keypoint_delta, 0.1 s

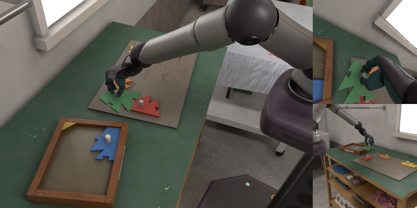R -110 673 759, 0 100 0, -73 0 68, 12, tips 16 35 123, 24 61 125, 6 62 124, -10 43 56, -22 42 51. Base. Camera 1610, 3 69 72, 100 -5 0

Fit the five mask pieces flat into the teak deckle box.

R458500448492500508508500492t501506498i499496499m500498499r500500500l501500500 B500500500
